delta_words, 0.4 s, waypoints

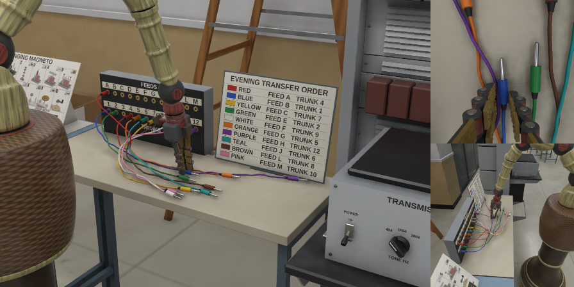R -108 780 1778, 11 99 13, -51 17 -84, 17. Base. Camera 803, 0 36 93, 100 1 0

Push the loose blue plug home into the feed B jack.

R up 2 close 17 B500500500
